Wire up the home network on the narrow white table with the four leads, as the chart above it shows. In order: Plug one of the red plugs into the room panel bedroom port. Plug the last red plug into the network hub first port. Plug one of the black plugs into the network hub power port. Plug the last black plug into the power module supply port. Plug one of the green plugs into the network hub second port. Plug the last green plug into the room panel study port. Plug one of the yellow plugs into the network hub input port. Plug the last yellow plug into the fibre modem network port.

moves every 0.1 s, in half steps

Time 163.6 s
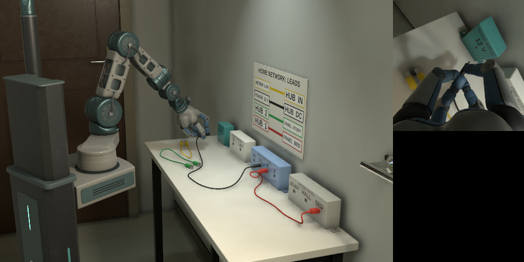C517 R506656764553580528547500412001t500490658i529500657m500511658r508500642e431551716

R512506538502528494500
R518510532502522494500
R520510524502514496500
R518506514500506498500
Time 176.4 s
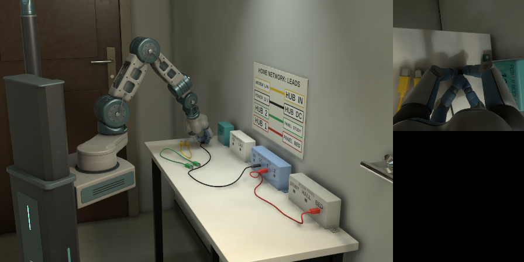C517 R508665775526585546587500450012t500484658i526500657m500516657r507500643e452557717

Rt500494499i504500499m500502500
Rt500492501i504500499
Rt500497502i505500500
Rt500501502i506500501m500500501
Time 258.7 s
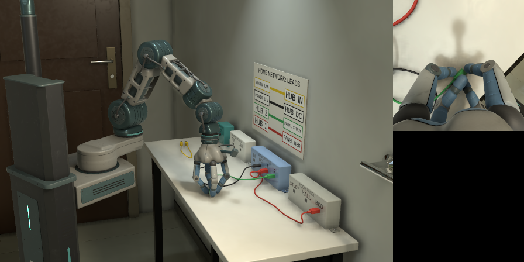C517 R514665634502599487401500483016t500480658i531500658m500516658r512500637e466555674

Ri501500500
Ri500500499
Rt500506499i500500498m500495499
Rt500508497m500493498
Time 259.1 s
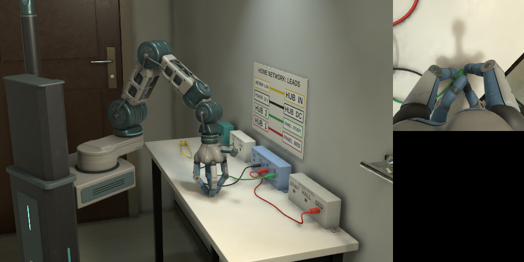C517 R514665634502599487401500483011t500484659i531500658m500514659r512500637e466555674

Rt500510496m500492497
Rt500511494i499500499m500491496
R500504500t500512494i499500501m500489495
Rt500513493
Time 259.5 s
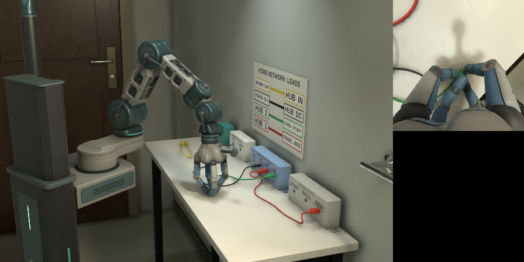C517 R514665634502599487401500483009t500486658i531500657m500514659r512500637e466555674

hold
hold
R500500502492500500500t500501499
R498498502484500498500
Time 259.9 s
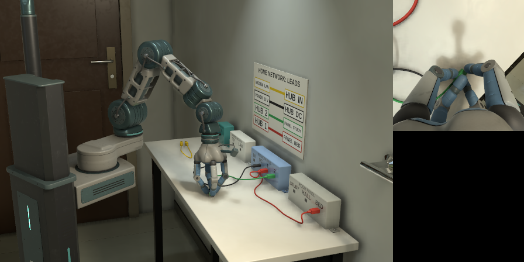C517 R514665634502599485401500483010t500486658i531500658m500515659r512500637e465555675

R500492504474500496500
R500484504466502494500t500505497m500490495
R500482506462500494500t500508496m500492496
R500482508464500494500t500511495
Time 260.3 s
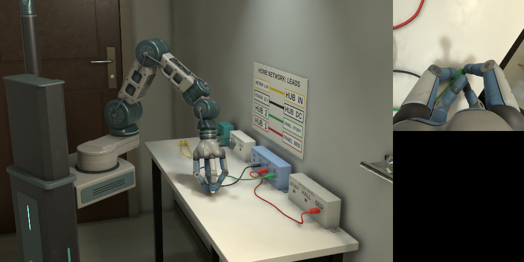C517 R514662634506593464401500483010t500483658i530500658m500513659r512500637e462555684

R498486506470500494500
R500490504476500496500
R500496502486500498500
hold
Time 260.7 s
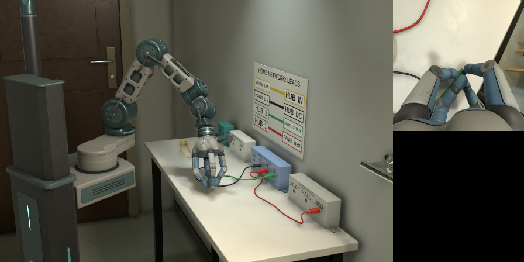C517 R514660635509585448401500483010t500486657i530500658m500515660r512500637e461556689

hold
Rt500500501i492500500
Rm500490496
Ri487500499m500491496
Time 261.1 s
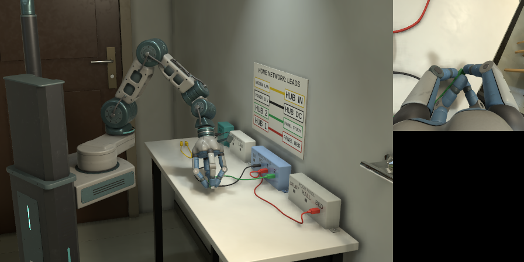C517 R514660635509585448401500483011t500484659i527500658m500514659r512500637e462556689

Rt500504498i486500498
Rt500508496i495500500
Rt500510494i501500500
hold
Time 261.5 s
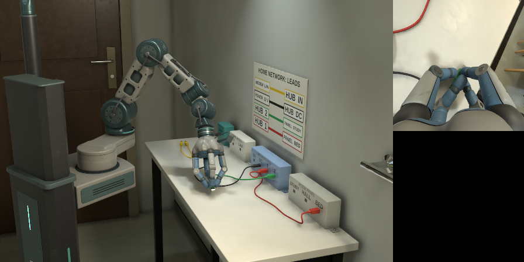C517 R514660635509585448401500483010t500485658i519500658m500514659r511500637e462556689

Rt500503499i505500499
Rt500502499i506500498
Rt500502500i505500499m500491496
Rt500504499i501500500m500492497
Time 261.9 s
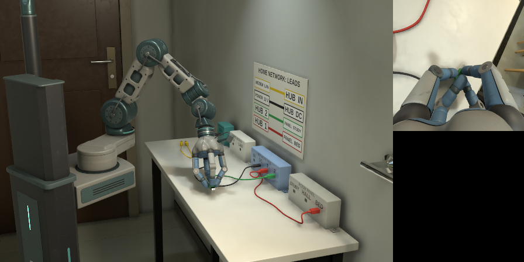C517 R514660635509585448401500483011t500484658i525500656m500514659r512500637e462556689

Rt500506498i498500501
Rt500508496
R500498498
R502498492500496500500
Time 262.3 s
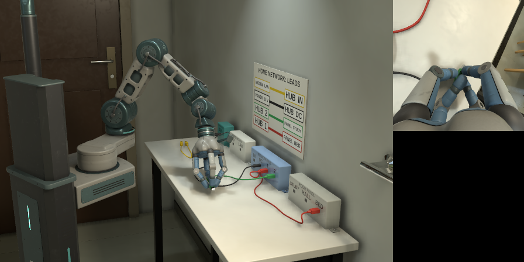C517 R514660635509585448401500483010t500486658i523500657m500515660r512500637e462556689

R506496484498488500500
R512492476498480500500
R516490466498474500500
R521488458498470500500
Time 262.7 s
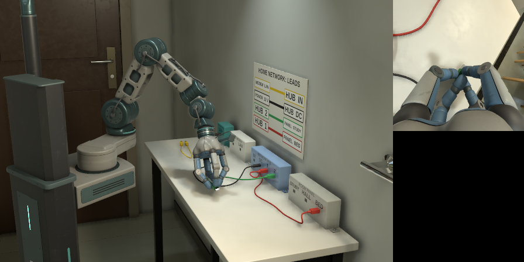C517 R516658630516584449405500470010t500486658i523500657m500516660r512500637e460555687

R521488454498466498500
R523488456498464498500
R523490458498464498500
R522492464498464498500
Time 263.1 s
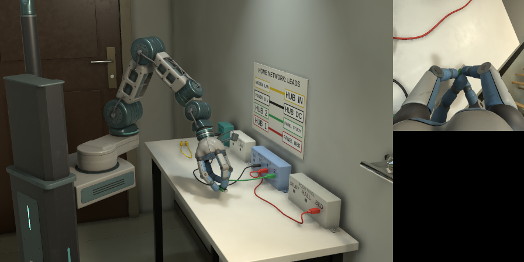C517 R521656621528584452414500449010t500486658i523500657m500516660r512500637e459553681

R522494468498464498500e492506472
R522498472500464498500
R522498476500464498500
R524500476498464496500
